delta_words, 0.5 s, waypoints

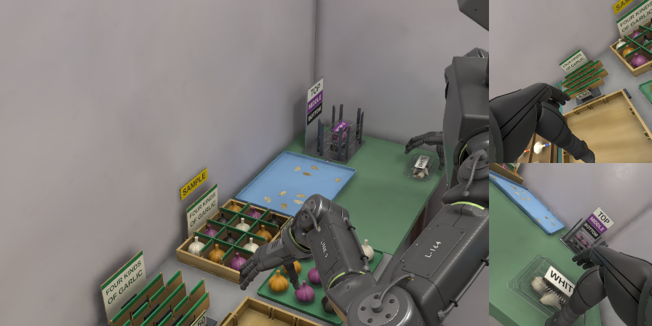R 516 986 1635, -26 95 14, -85 -30 44, 81, tips 13 -15 100, 18 94 102, 3 95 102, -11 95 99, -24 93 82. L 30 834 933, 0 100 0, 98 0 -22, 81, tips 13 10 103, 18 -89 104, 3 -90 105, -11 -90 102, -24 -88 86. Base. Camera 1033, -1 52 86, 100 3 0

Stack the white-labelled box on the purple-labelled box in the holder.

R down 23 tipaway 0t500508504i500491504m500490502r500490502l501492505 L right 0
